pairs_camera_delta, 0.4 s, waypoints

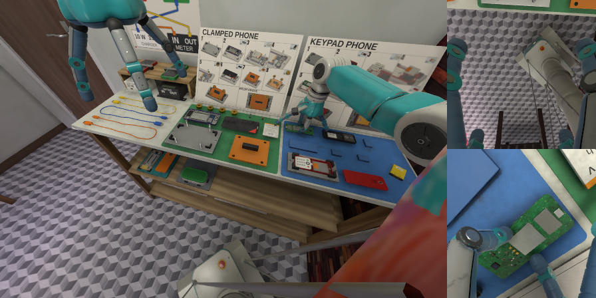R 304 -87 588, 0 63 77, 24 -75 62, 30, tips 0 -22 123, 89 0 114, 0 22 123, -91 0 113. L -137 -109 241, 0 64 77, 85 -40 33, 126, tips 0 73 123, 73 0 123, 0 -73 123, -73 0 123. Base. Camera 417, 0 -64 -77

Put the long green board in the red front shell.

R: position x=-1 y=-2 z=-27 rotation rx=+0.1 ry=+0.0 rz=+0.0 grip=-15 thumb thumb_x=+0 thumb_y=+6 thumb_z=-2 index index_x=-6 index_y=+0 index_z=+4 middle middle_x=+0 middle_y=-9 middle_z=-4 ring ring_x=+9 ring_y=+0 ring_z=+6 | L: position x=+0 y=+0 z=+0 | base forward=+0 left=+0 turn_left=+0.0
